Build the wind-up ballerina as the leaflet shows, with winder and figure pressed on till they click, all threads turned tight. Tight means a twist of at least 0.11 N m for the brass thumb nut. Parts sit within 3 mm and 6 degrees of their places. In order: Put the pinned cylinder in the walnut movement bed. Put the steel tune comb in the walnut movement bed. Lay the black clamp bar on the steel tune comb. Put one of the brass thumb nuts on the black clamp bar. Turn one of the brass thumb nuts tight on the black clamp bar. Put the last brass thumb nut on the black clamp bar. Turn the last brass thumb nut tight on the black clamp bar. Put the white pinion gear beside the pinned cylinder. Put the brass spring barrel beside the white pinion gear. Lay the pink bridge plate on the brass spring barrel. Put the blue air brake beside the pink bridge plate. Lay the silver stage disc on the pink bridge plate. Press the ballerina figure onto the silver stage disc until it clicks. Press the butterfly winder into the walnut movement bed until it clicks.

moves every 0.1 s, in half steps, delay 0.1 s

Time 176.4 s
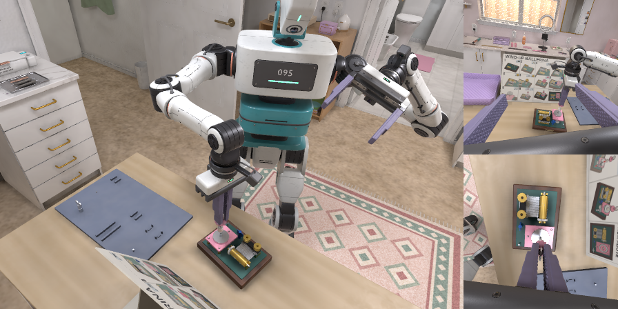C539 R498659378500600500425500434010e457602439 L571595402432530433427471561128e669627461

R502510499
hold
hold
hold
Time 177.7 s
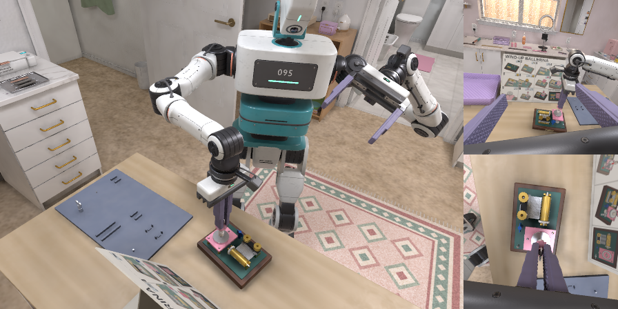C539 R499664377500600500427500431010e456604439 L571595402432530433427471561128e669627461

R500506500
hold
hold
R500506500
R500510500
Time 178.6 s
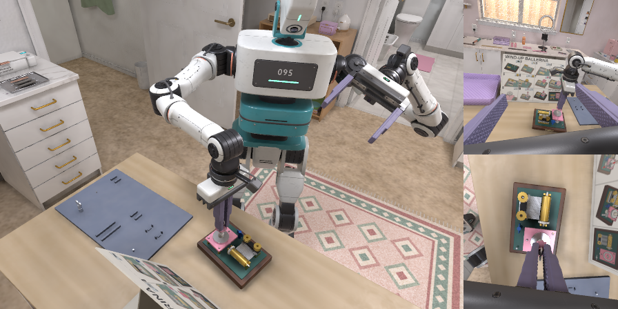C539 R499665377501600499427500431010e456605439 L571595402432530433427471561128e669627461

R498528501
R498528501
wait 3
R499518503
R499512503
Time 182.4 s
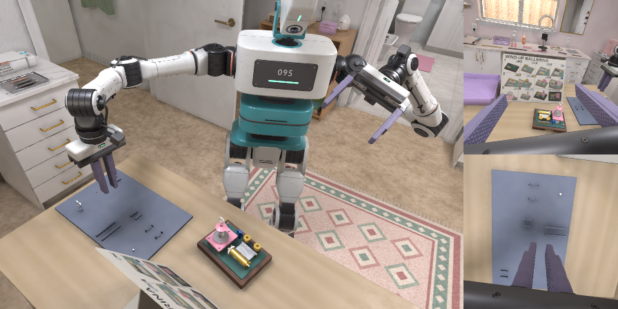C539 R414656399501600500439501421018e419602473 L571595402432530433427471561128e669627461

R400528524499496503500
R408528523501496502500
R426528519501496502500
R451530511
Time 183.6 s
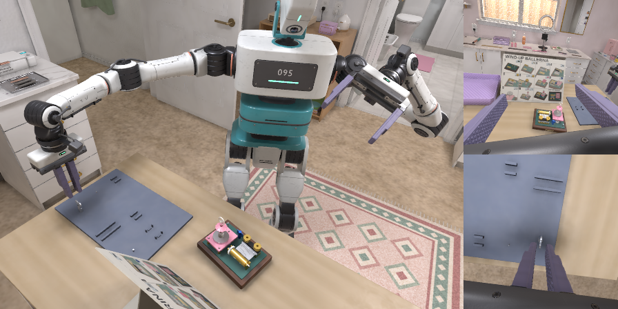C539 R388669406500600499443500418018e418605475 L571595402432530433427471561128e669627461

hold
R500508500
R502524499
R502538499
R502544499502498499500
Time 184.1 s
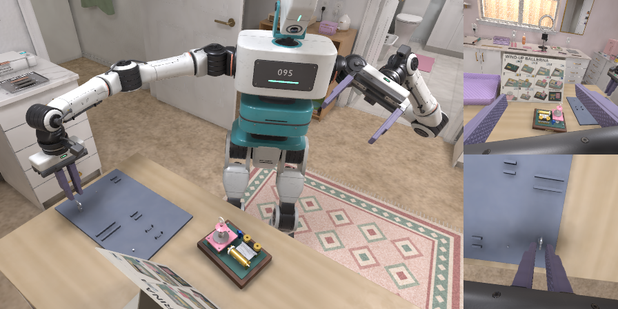C539 R389674405500600500443500418018e418607475 L571595402432530433427471561128e669627461

R502538499
R501528497500500500500
R500518500
R500510500
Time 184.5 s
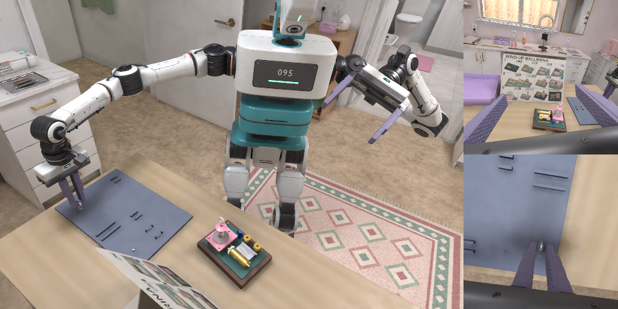C539 R389680405500600500443500418018e419609474 L571595402432530433427471561128e669627461

R500506500
hold
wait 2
R500500500500500500495
hold
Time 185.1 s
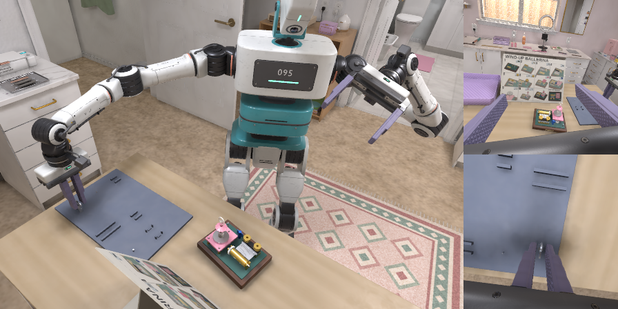C539 R389681405500600500443500418018e419610474 L571595402432530433427471561128e669627461

hold
hold
R500500500500500500496
hold
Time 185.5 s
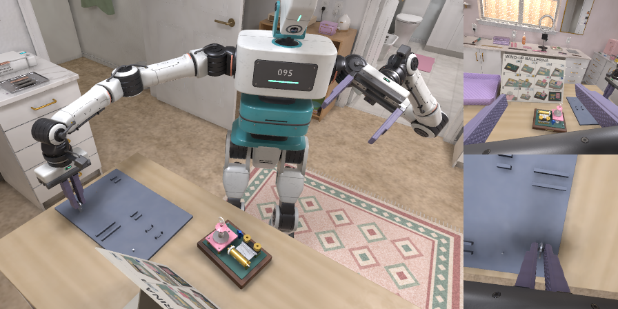C539 R389681405500600500443500418007e419610474 L571595402432530433427471561128e669627461

R500500500500500500497
hold
hold
hold
R500490500500500500497
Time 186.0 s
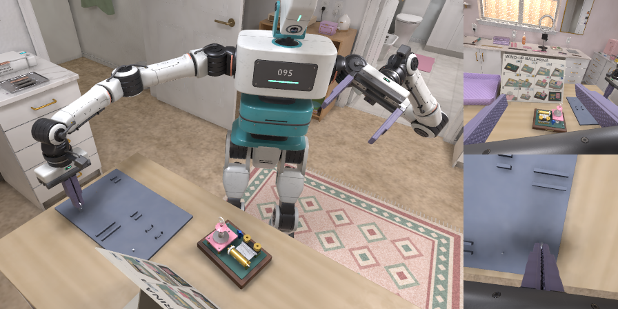C539 R389681405500600500443500418002e419610474 L571595402432530433427471561128e669627461

R500474500
R514456499
R543442494500502500505
R570444492500504500500e489474515
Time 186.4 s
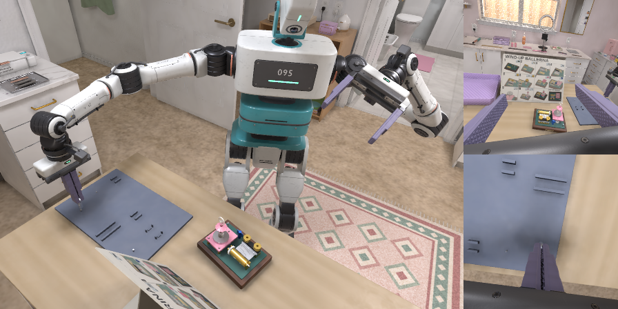C539 R393672405500600500443500418002e418607476 L571595402432530433427471561128e669627461

R591462490500504500500e493484514
R603482489502504499500e498496505
R607490488502504499500
R609488487501506497500
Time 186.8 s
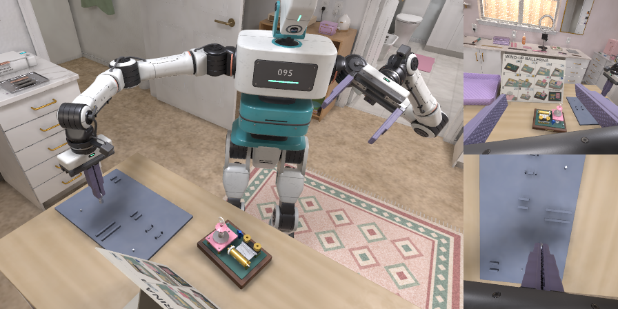C539 R414667402499600500440500420002e417605477 L571595402432530433427471561128e669627461

R609488487
R609492487499504498500
R609494487499506498500
R607494488500506500500
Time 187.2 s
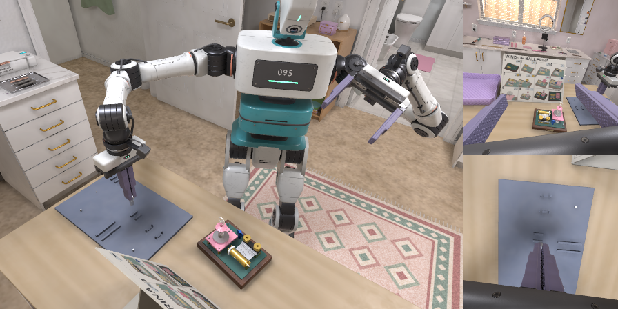C539 R438665400500600500437500422002e420605472 L571595402432530433427471561128e669627461

R606496486502504499500
R608498485502504499500
R609500487499506498500e532496455
R607502488499506498500
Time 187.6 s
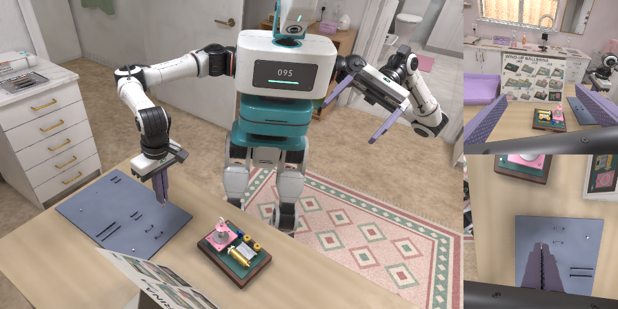C539 R461664397500600501434500425002e426605462 L571595402432530433427471561128e669627461

R607504488499504498500
R609506487500504500500
R608506485500504500500
R603506487500506500500
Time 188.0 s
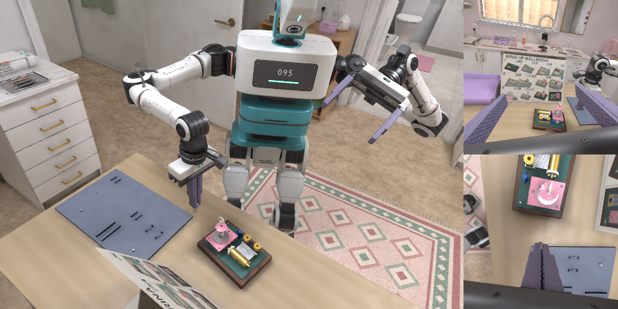C539 R482665395500600501432500427002e434606454 L571595402432530433427471561128e669627461

R594506489
R578508491499504498500
R554516494
R529520497
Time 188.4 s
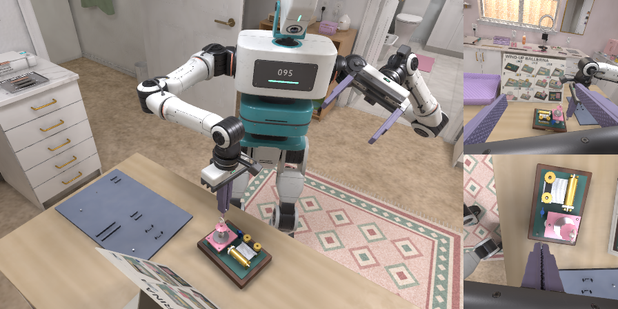C539 R502667392500600501429500429002e448607444 L571595402432530433427471561128e669627461

R512520497
R504514499
R500510500
R500506500
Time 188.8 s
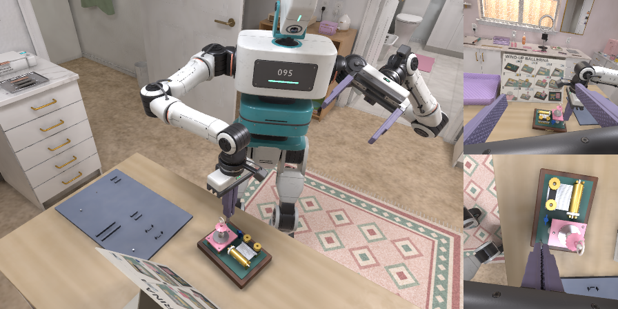C539 R504671392500600501429501429002e449609443 L571595402432530433427471561128e669627461

hold
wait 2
R500502500
R502504499498500501500
R502506499
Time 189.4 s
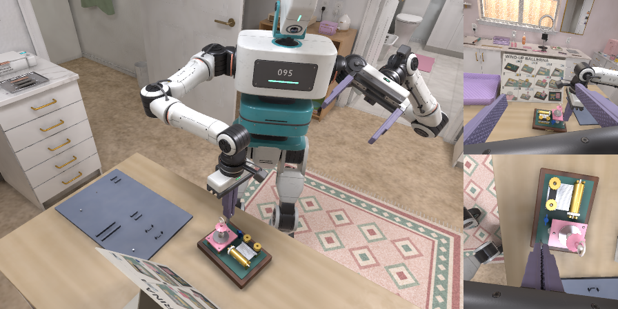C539 R504671392500600500429501429002e449609443 L571595402432530433427471561128e669627461

R502506499
R500508500
R500510500
R500512500
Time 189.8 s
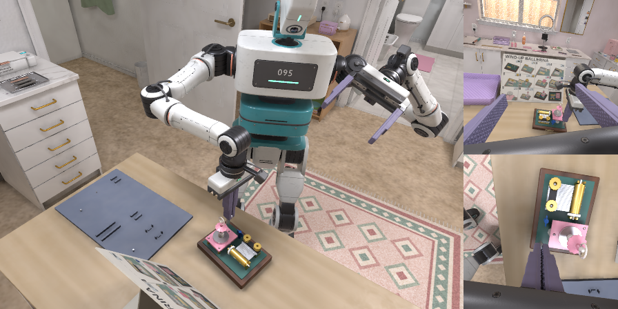C539 R504673392500600500429500429002e449610443 L571595402432530433427471561128e669627461

R500514500
R500512500
R500508500
R500504500
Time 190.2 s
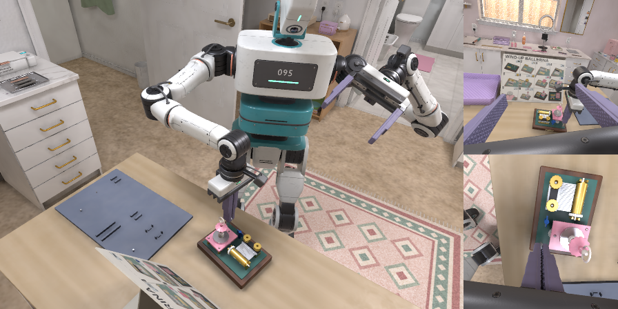C539 R504676392500600500429500429002e449611443 L571595402432530433427471561128e669627461

R500504500
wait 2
R500506500
R500510500
R500514500
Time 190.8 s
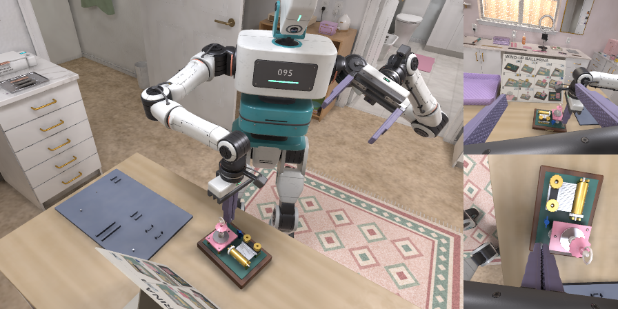C539 R504676392500600500429500429002e449611443 L571595402432530433427471561128e669627461

R500520500
R500524500
R500526500
R498528501
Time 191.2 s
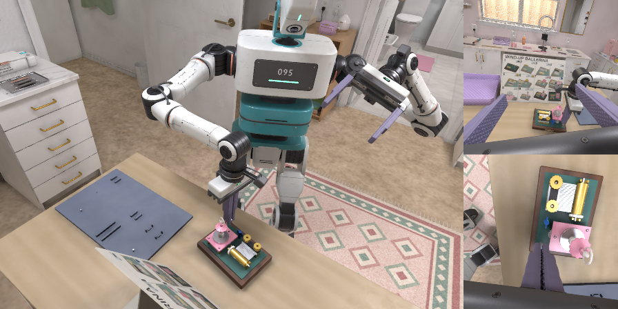C539 R504677392500600499429499429003e449611443 L571595402432530433427471561128e669627461

R498528501
R498528501
R498526501503500501500
hold
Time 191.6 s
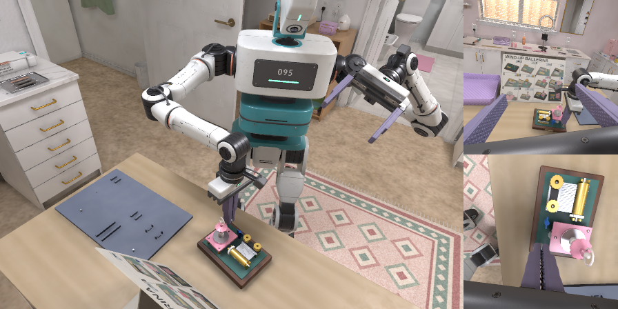C539 R504677392500600499430500429003e449612443 L571595402432530433427471561128e669627461

R498524501
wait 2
R498534501
R497542503
R497546503
